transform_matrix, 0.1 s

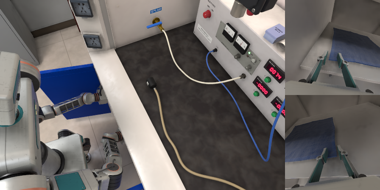R 636 53 492, 82 18 -54, 20 -98 -3, 38. L 577 384 491, 91 8 -42, 11 -99 4, 38. Camera 531 -480 1821, 13 51 -85, 95 -32 -4
right matrix: 0.538 0.197 0.820 0.636 0.081 -0.980 0.182 0.053 0.839 -0.031 -0.543 0.492; gripper: 0.038
left matrix: 0.411 0.106 0.906 0.577 0.077 -0.994 0.081 0.384 0.909 0.036 -0.416 0.491; gripper: 0.038

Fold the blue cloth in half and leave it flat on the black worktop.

right matrix: 0.539 0.198 0.819 0.638 0.081 -0.980 0.183 0.053 0.838 -0.033 -0.544 0.486
left matrix: 0.412 0.106 0.905 0.578 0.077 -0.994 0.081 0.384 0.908 0.036 -0.418 0.486
